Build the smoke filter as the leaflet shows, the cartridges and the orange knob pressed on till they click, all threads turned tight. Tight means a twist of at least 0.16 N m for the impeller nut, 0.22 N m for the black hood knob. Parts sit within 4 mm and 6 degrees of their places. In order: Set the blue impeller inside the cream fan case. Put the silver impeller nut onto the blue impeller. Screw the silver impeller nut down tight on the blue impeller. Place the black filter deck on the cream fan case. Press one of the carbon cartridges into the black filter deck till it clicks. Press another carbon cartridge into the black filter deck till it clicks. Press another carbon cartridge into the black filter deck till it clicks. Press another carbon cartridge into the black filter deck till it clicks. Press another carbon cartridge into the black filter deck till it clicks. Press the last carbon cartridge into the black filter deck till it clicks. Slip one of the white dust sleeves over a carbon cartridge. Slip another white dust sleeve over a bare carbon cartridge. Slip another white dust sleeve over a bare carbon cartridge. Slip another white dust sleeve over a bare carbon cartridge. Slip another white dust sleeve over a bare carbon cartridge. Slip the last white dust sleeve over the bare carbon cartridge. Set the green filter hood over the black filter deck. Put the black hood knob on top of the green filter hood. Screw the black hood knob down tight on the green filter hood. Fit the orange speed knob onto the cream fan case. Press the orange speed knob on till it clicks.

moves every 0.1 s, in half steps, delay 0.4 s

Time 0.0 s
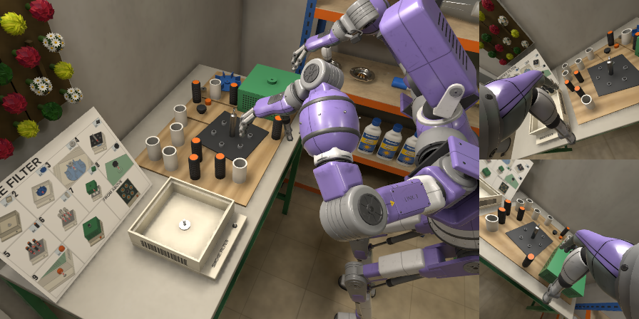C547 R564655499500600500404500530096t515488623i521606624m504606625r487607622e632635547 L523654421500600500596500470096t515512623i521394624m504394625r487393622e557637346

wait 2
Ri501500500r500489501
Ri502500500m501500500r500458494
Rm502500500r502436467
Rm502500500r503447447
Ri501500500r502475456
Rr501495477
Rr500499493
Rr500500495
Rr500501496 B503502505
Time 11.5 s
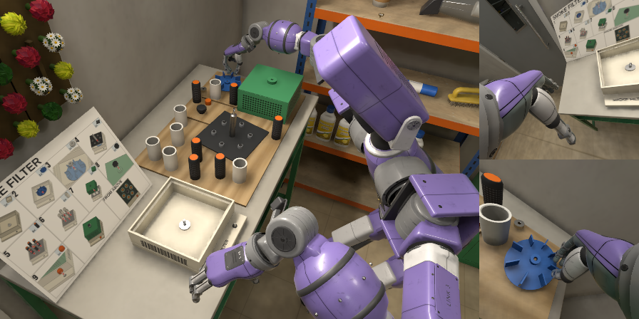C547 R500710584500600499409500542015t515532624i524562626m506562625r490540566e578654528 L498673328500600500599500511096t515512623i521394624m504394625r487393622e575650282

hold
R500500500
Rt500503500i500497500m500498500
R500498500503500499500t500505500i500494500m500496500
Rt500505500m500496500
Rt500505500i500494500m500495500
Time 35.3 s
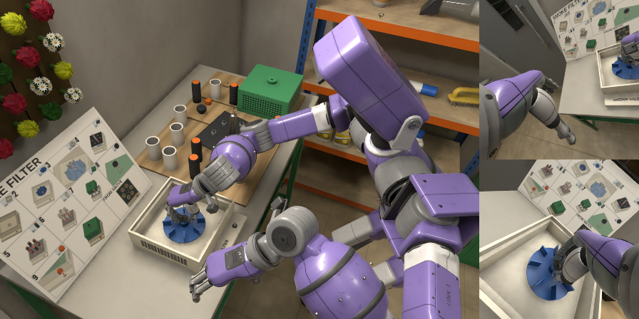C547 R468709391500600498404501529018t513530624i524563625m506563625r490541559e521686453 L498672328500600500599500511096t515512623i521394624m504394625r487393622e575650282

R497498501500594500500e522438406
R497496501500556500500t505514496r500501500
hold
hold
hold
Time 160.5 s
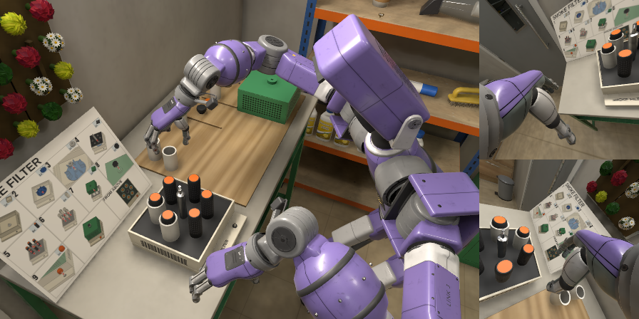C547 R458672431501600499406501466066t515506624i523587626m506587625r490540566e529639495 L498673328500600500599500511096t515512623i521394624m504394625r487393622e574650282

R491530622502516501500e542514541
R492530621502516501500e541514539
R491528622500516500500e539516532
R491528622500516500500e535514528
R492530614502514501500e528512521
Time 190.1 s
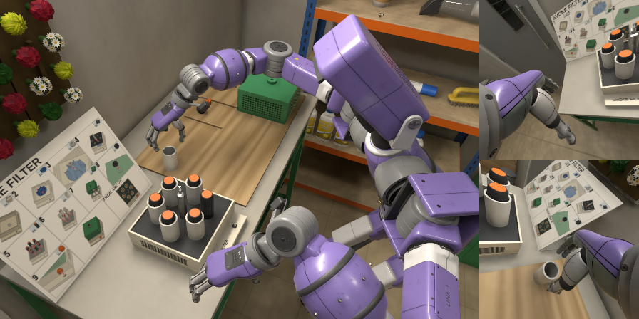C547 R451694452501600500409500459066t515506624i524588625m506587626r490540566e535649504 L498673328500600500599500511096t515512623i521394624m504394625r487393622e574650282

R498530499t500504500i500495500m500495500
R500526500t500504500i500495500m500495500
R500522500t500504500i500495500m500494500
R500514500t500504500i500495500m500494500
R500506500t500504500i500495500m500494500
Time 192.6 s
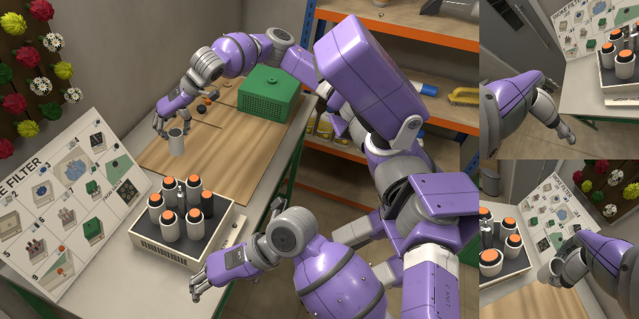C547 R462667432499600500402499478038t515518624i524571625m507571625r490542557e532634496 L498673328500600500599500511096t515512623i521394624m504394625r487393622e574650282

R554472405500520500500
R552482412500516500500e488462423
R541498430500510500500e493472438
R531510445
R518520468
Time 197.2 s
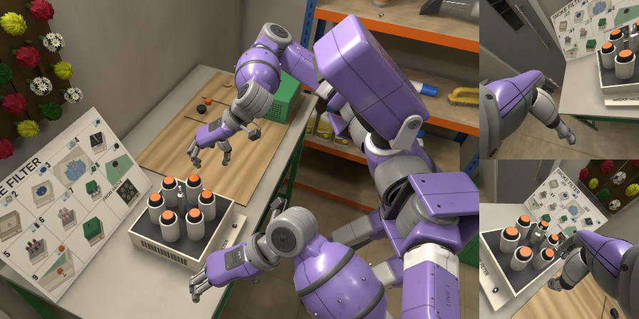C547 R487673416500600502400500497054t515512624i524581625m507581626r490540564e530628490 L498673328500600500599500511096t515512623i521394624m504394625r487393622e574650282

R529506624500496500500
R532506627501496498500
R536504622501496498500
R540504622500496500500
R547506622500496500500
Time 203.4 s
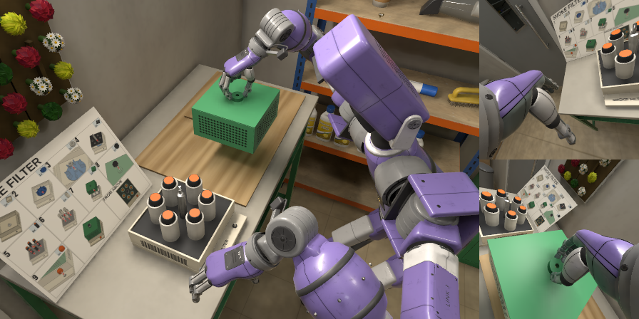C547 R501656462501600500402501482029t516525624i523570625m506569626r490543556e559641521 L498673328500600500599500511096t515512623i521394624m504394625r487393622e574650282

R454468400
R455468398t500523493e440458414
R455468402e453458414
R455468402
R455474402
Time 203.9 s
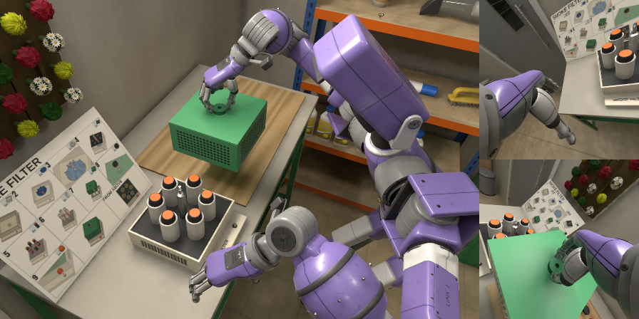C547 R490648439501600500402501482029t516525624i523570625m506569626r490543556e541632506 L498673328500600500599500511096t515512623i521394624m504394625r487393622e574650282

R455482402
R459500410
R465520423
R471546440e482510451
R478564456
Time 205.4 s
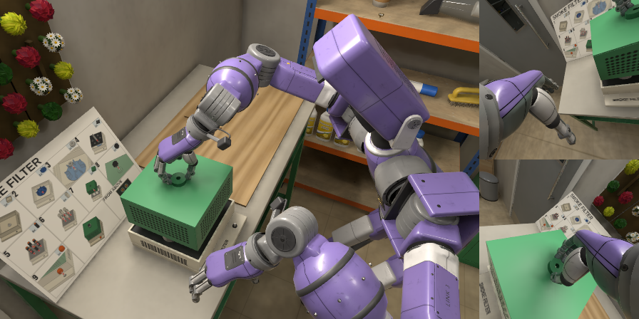C547 R468667391500600500402500483029t515525624i523570625m506569626r490543556e518633466 L498673328500600500599500511096t515512623i521394624m504394625r487393622e574650282

R502498501
R502500505499500504500
R502504505e503496510
R500508504m500486494
R500508500498500499500
R500510500496502499500
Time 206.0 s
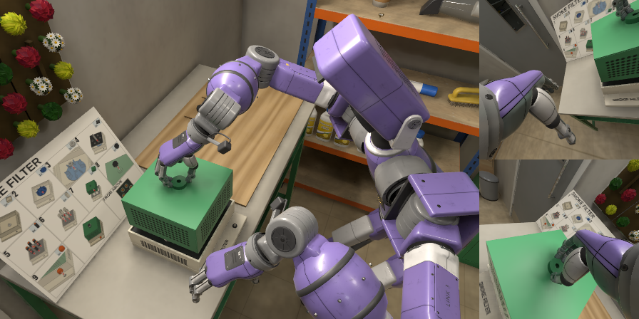C547 R468668391500600500402500483029t515525624i523570625m506569626r490543556e518633466 L498673328500600500599500511096t515512623i521394624m504394625r487393622e574650282

R500508500
R501508503496500499500
R501508503496498499500
R499508502494500498500
R499508502
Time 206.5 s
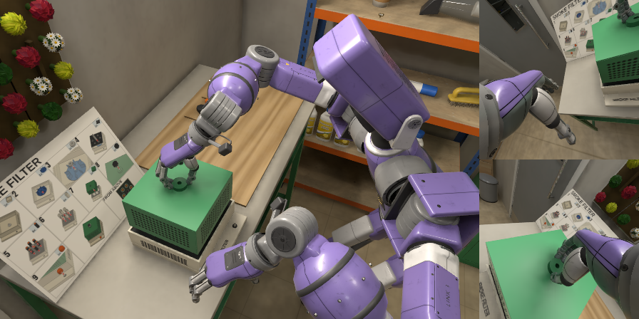C547 R468671392499600498401499483029t515525624i523570625m506569626r490543556e518634468 L498673328500600500599500511096t515512623i521394624m504394625r487393622e574650282

R499508502498500499500
R499508502
R499508504
R499506504
R499504502504500501500
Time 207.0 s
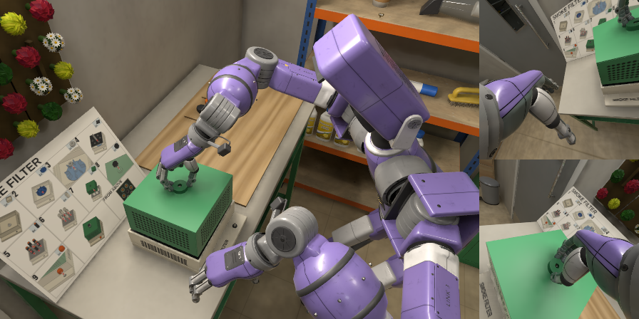C547 R468673392500600495401500483029t515525624i523570625m506569626r490543556e518636470 L498673328500600500599500511096t515512623i521394624m504394625r487393622e574650282

R499502502508500503500
R500500500511500504500
R502498501511500504500
R502500501511500504500
R499500502508500503500
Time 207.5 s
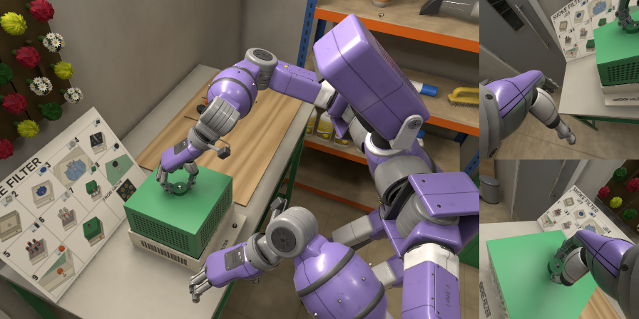C547 R468675392500600497401499483029t515525624i523570625m506568625r490543556e518637469 L498673328500600500599500511096t515512623i521394624m504394625r487393622e574650282

R499500502
R499502502
R500504500497500501500
R502508501496500500500
R502506501494500500500
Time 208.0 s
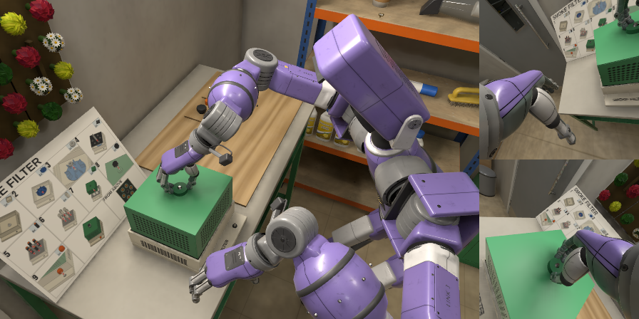C547 R468675392498600504402499483029t516525624i524570625m506569626r490543556e518636467 L498673328500600500599500511096t515512623i521394624m504394625r487393622e574650282

R501502498
R501502498498500499500
hold
hold
R500498500
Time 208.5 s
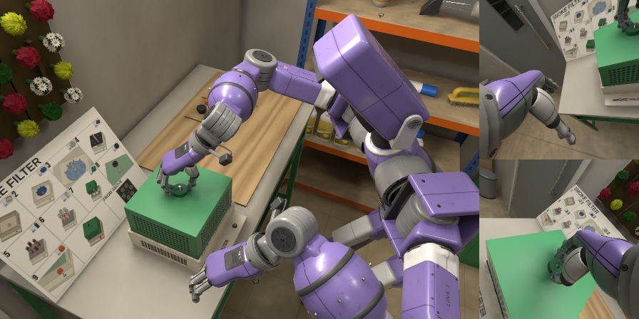C547 R468677392498600501402499483029t515525624i524570625m506569626r490543556e517637468 L498673328500600500599500511096t515512623i521394624m504394625r487393622e574650282

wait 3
R500500500500498500500t501519494i499491498m500488495
R500504500500494500500t500508498i499496499m500495498
R502504501499492502500t500499500i500501500m500501500
R502500501500494500500
R502484507500496500500t499498500i500502500m500502500
R500468517t499498500i500502500m500502500
R502462546t499495500i500504500m500505500
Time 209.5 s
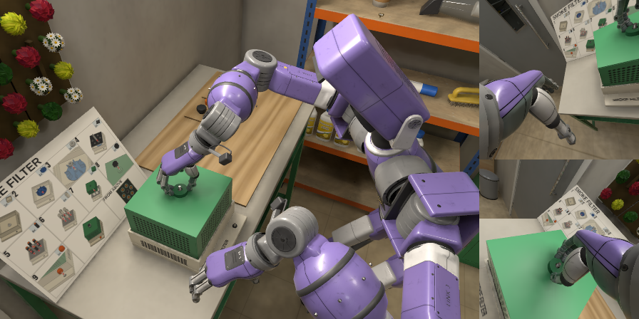C547 R468677392499600500402499481030t515525624i523570625m506569625r490543556e517637468 L498673328500600500599500511096t515512623i521394624m504394625r487393622e574650282

R503472573500498500500t500490500i500510500m500510500r500498505
R501488603500494500500t500488500i500511500m500511499r500497506e533502589
R501504620501492498500i500507500r500497507
R502516629501490498500i500502500r500499506
R504524627499490497500m500501500
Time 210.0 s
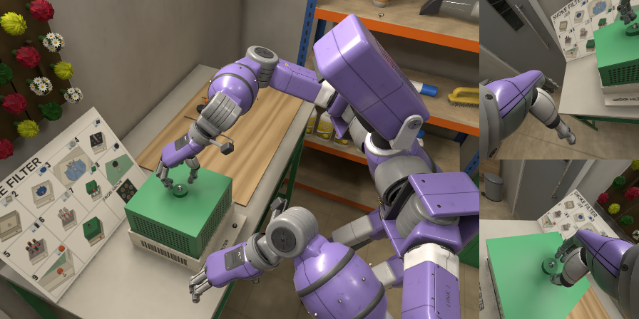C547 R469672396498600500403498478037t515522624i524574625m506573626r490543556e519636472 L498673328500600500599500511096t515512623i521394624m504394625r487393622e574650282

R503526631500490500500r500501503
R503528631500488500500e571528584
R501526630501488498500e575522575
R503526631501490498500e573520563
R503526631501490498500
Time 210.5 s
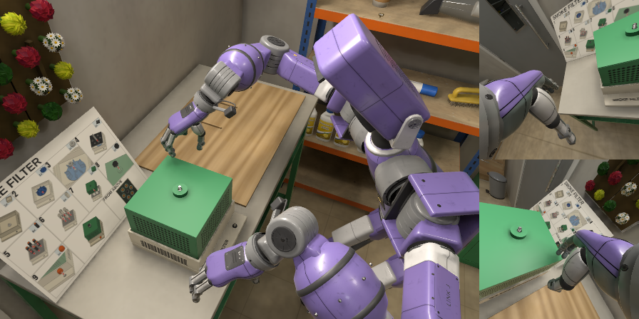C547 R469673426498600500404498471058t515510624i524584625m506583625r490540565e531641498 L498673328500600500599500511096t515512623i521394624m504394625r487393622e574650282

R502526629500488500500
R502526629500488500500
R503526629501490498500
R503526629501490498500
R502528629500488500500
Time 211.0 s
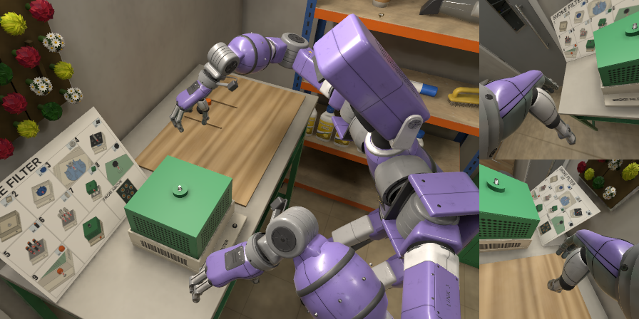C547 R470680460499600500408499461059t515510624i524584625m506584625r490540566e550648516 L498673328500600500599500511096t515512623i521394624m504394625r487393622e574650282

R500530626500488500500
R502534627502490501500
R503544614502492501500
R503554597e494504500
R502560571503496499500
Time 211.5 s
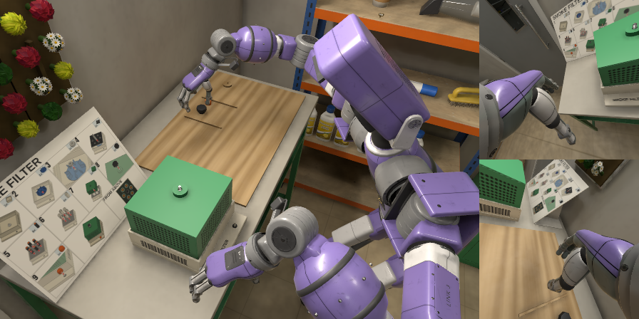C547 R471687494500600499412499452059t515510624i524584625m506584625r490540566e562652523 L498673328500600500599500511096t515512623i521394624m504394625r487393622e574650282

R500556547
R499550525
R498534510
R499518502
hold
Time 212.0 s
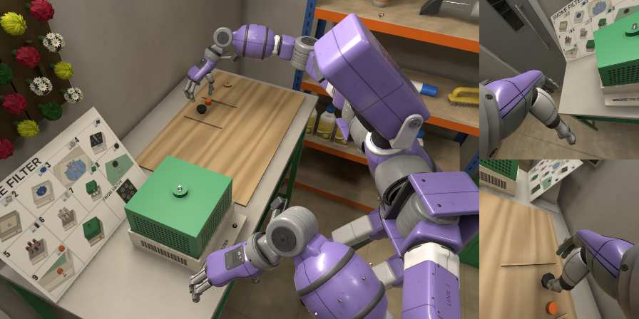C547 R472699522500600499416499446059t515510624i524583625m506583625r490540566e562654523 L498673328500600500599500511096t515512623i521394624m504394625r487393622e574650282

hold
hold
R498510499t500503500i500497500m500497500
R496520499500502500500t500506500i500495500m500495500
R499528497i500495500
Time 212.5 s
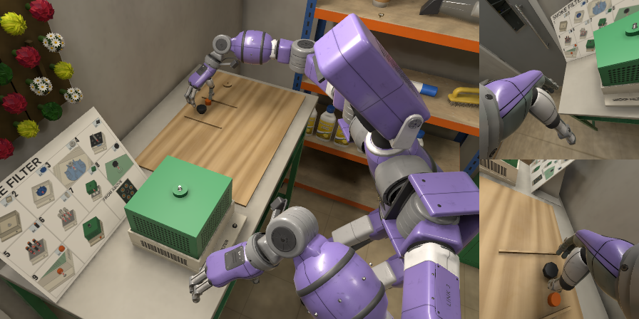C547 R471707525500600500416500446059t515510624i524583625m506583625r490540566e561656522 L498673328500600500599500511096t515512623i521394624m504394625r487393622e574650282

R499532497t500505500i500495500m500495500
R500528500t500504500i500495500m500495500
R500522500t500504500i500495500m500495500
R500512500t500504500i500496500m500495500
R500506500t500504500i500496500m500495500
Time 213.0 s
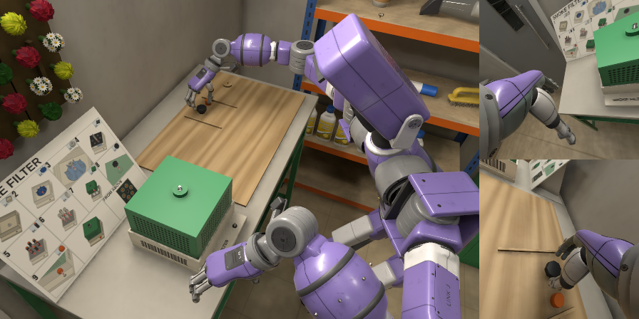C547 R471711525500600500415500447049t515515624i524579625m506579625r490540566e561657522 L498673328500600500599500511096t515512623i521394624m504394625r487393622e574650282

Rt500504500i500496500m500496500
Rt500504500i500496500m500495500
Rt500499500i500496500m500501500
Rt500503500i500499500m500499500
Rt501510498i500497499m500496498r500500498
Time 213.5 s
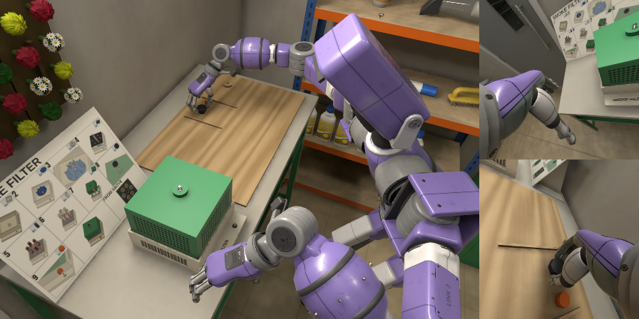C547 R471715525500600500415500447037t515520624i524572625m506571625r490540566e560658522 L498673328500600500599500511096t515512623i521394624m504394625r487393622e574650282

R500498500t501517497i499495499m500493498r500500497
R501486498t501515497
R500468496t501515497i499492499m500492498r500500497
R499450485500498500500i499491498r500500497
R498436470500496500500
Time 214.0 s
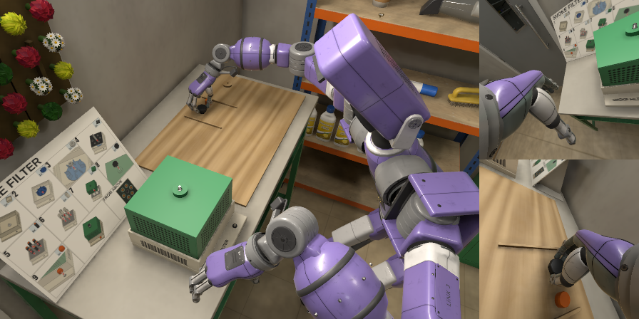C547 R471715525500600500415500447033t515522624i524570625m506570625r490541565e560658522 L498673328500600500599500511096t515512623i521394624m504394625r487393622e574650282

R499430446500494500500t501516497r500500497
R498432425500488500500t501516496
R497440403500482500500t501517496m499492498r500501497e492482497
R499450389498478499500e483484494
R499458382498476499500r500501498e476490489
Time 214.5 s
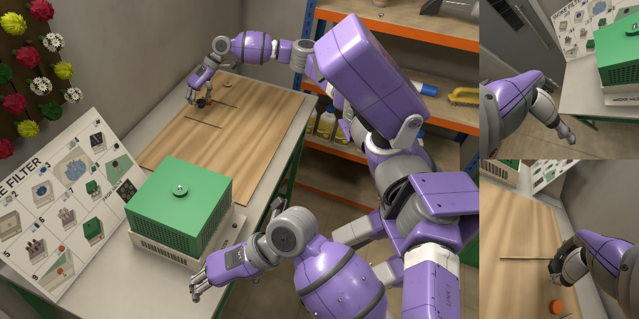C547 R471704520500600500416500445032t515522624i524569625m507570625r490541561e561656523 L498673328500600500599500511096t515512623i521394624m504394625r487393622e574650282

R498462378500474500500e469494484
R497464382500476500500e460486481
R496466377498476499500m500492497r500501499
R498466380498474499500
R497466382500474500500
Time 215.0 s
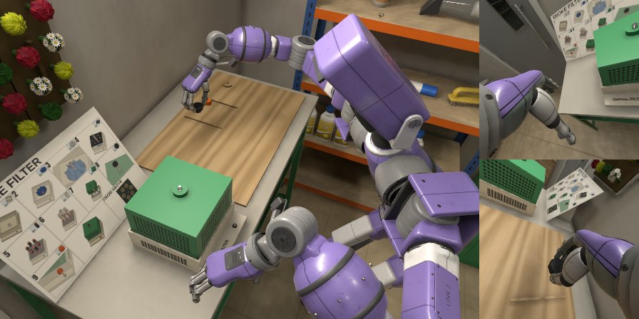C547 R470690493500600500427500431032t515523624i524569625m506569625r490542557e559652522 L498673328500600500599500511096t515512623i521394624m504394625r487393622e574650282

R498466380500476500500
R498466378500476500500
R498466380498476499500e441478446
R496466377498474499500e440476437
R497466382499476502500e446476433
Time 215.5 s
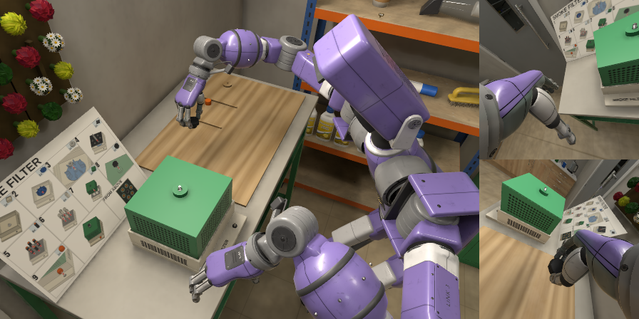C547 R469680458500600500446500416032t515523624i524569625m506569625r490543556e544649512 L498673328500600500599500511096t515512623i521394624m504394625r487393622e574650282

R498466380500476500500e447478425
R497466382500476500500e449478417
R498468384500478500500e453480412
R499472389497482501500e460478413
R499476397497486501500
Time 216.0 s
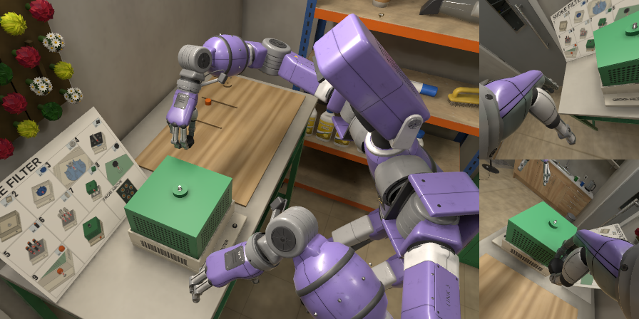C547 R469672430500600500465500406032t515523624i524569625m506569625r490543556e531644499 L498673328500600500599500511096t515512623i521394624m504394625r487393622e574650282

R498484414
R499490434499498502500
R498500452
R500506472
R500506487500500500500
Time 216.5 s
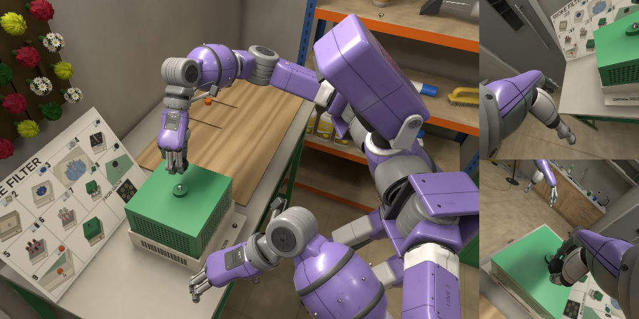C547 R468664401500600499481500402032t515523624i524569625m506569625r490543556e520639476 L498673328500600500599500511096t515512623i521394624m504394625r487393622e574650282

hold
Rt500517496
hold
R500502500
R500506500
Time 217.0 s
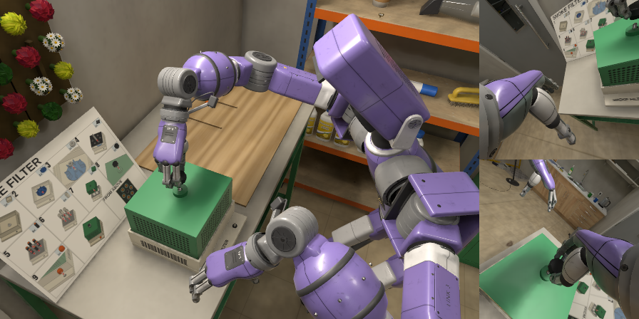C547 R468665392500600500481500402032t515523624i524569625m506569625r490543556e517638468 L498673328500600500599500511096t515512623i521394624m504394625r487393622e574650282

R500508500
R503510499
R503512499
R502512501
R499512502
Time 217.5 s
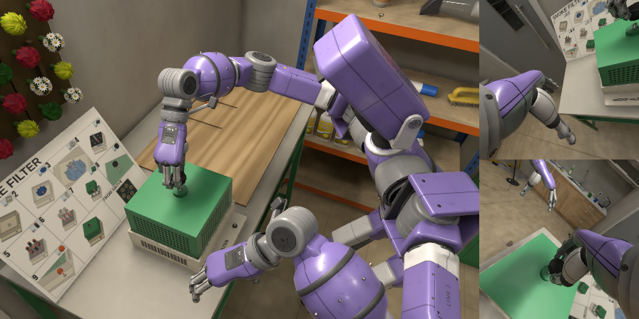C547 R468665392500600500481499402032t515523624i524569625m506570625r490543556e517638468 L498673328500600500599500511096t515512623i521394624m504394625r487393622e574650282

R500510500
R500510500
R500508500
R500510500
R500508500
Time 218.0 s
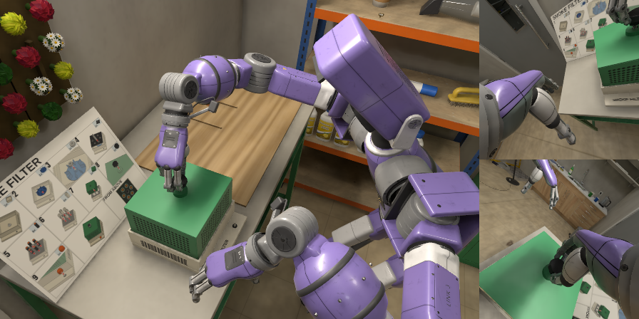C547 R468669392500600500481500402032t515523624i524569625m506570625r490543556e517640469 L498673328500600500599500511096t515512623i521394624m504394625r487393622e574650282

R500506500
R500508500
hold
hold
R500506500503540499500e511478523
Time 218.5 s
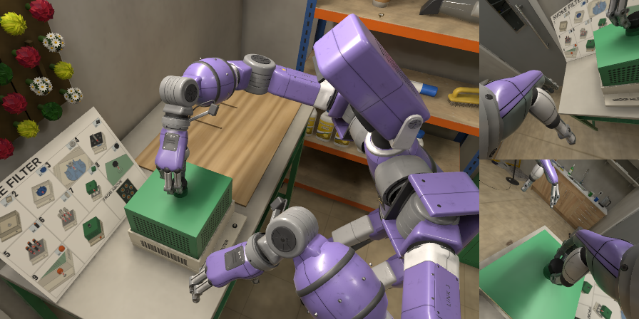C547 R468670391500600499481499402032t514523624i524569625m506570625r490543556e517641469 L498673328500600500599500511096t515512623i521394624m504394625r487393622e574650282

R500504500503582499500
R499504502500604500500
R499504502500604500500
R499504502500608500500e512444479
R500504500502612501500
R499504502501612503500t503517496
R499504502501612503500e500462413
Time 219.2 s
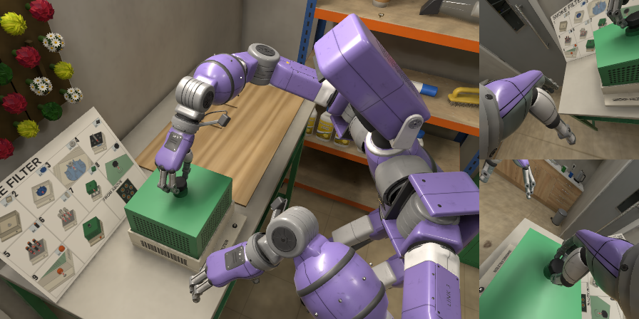C547 R468670391500600501439500420032t513523624i524569625m506570625r490543556e520634474 L498673328500600500599500511096t515512623i521394624m504394625r487393622e574650282

R499504502502612501500
R499504502502612501500
R499504502502610501500e502502386
R499504502502610501500
R500504500504602501500
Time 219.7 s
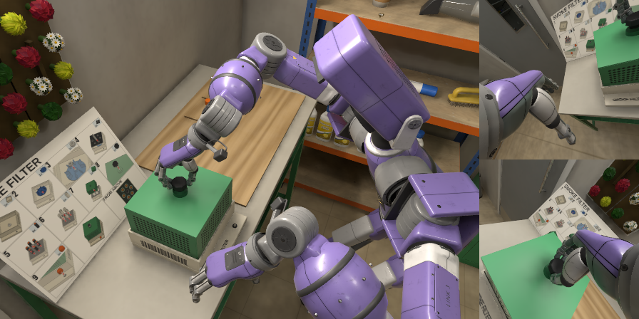C547 R468670391500600500400500505032t514523624i524569625m506570625r490543556e521622461 L498673328500600500599500511096t515512623i521394624m504394625r487393622e574650282

R500506500504588500500
R501506503503576499500e523532398
R502504501502548501500
hold
hold
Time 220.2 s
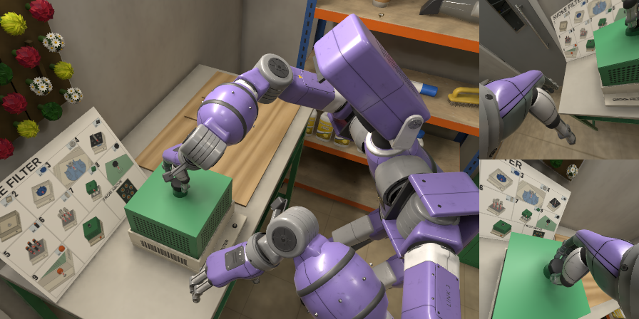C547 R468670391500600501448500585032t514522624i524569625m506569625r490543556e522624433 L498673328500600500599500511096t515512623i521394624m504394625r487393622e574650282

R500504500500500500500
hold
R500500500
hold
hold
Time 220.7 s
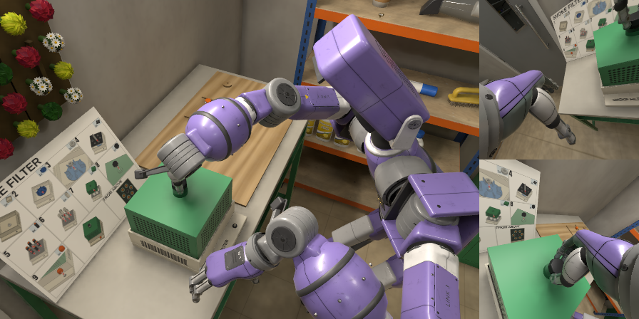C547 R468670392501600501482499598032t515522624i524569625m506569625r490543556e525629419 L498673328500600500599500511096t515512623i521394624m504394625r487393622e574650282

hold
R500500500
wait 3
Rt502517496m500493498
R500502500500498500500t501508498i499496499m500497499
R500504500500494500500t500499500i500501500m500500499
R501504503500490500500m500501500
R500504500500482500500t500498500i500502500m500502500
R500502500500454500500t500498500i500502500m500503500e478490564
R498500499498426499500t500497500i500503500m500504500e472492598
R497496501496406500500i500504500m500504500r500499504
